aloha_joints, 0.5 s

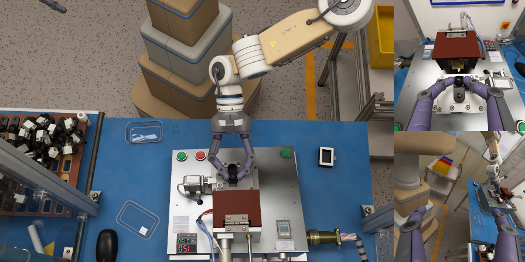R joints 57 38 -49 96 -77 32 99, 325 -86 278, -31 85 -43, 78 49 40, 126, tips 0 -74 146, 0 74 147. L joints 72 67 -105 111 -23 -70 -135, 475 494 173, 70 48 -54, 57 -82 1, 14, tips 0 14 146, 0 -16 146. Torso joints 587. Camera 691 625 1063, -27 -27 -92, -56 83 -8
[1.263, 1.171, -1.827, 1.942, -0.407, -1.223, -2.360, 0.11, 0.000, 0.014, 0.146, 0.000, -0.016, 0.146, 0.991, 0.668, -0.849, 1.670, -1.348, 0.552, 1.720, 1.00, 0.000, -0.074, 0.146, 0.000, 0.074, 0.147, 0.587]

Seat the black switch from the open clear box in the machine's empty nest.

[1.278, 1.169, -1.874, 1.935, -0.336, -1.223, -2.396, 0.00, 0.000, 0.007, 0.143, 0.000, -0.005, 0.142, 0.991, 0.668, -0.849, 1.670, -1.348, 0.552, 1.720, 1.00, 0.000, -0.074, 0.146, 0.000, 0.074, 0.147, 0.587]
